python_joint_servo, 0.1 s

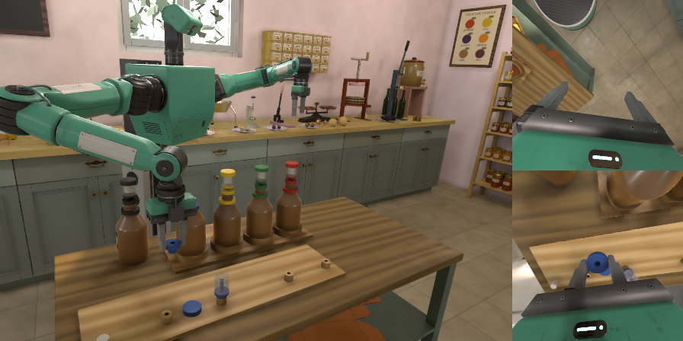R joints 72 88 -89 109 -96 74 -124, 443 -536 144, 0 0 -100, 56 83 0, 39. L joints 118 74 -101 118 104 -100 45, 462 384 381, 0 0 -100, 0 100 0, 110. Torso joints 666. Base. Camera 929 -1141 578, -38 87 -30, 91 41 4
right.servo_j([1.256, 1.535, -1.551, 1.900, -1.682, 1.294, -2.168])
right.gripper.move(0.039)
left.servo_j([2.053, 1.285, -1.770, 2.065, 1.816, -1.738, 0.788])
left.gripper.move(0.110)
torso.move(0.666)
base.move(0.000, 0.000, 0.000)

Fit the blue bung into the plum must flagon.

right.servo_j([1.291, 1.551, -1.498, 2.024, -1.665, 1.387, -2.068])
right.gripper.move(0.029)
